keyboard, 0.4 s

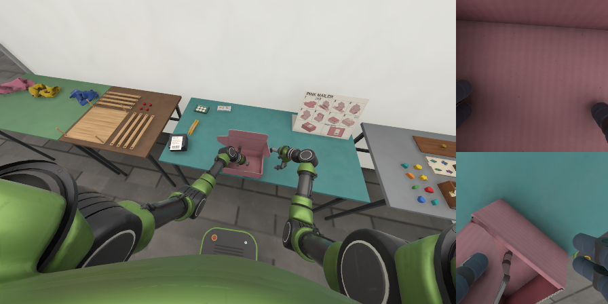R 277 812 449, -29 94 18, 50 31 -81, 77, tips 0 -49 146, 12 45 147, -12 45 147. L 70 928 494, 3 95 31, 98 3 -20, 109, tips 0 64 146, 12 -62 147, -12 -63 146. Base. Camera 1748, 0 85 53, 100 0 0

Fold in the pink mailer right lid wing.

R> a36 r3 w24 i12 q7 l7 z10 thumb 0 -4 0 index 0 4 0 middle 0 3 0 L> x15 thumb 0 -1 1
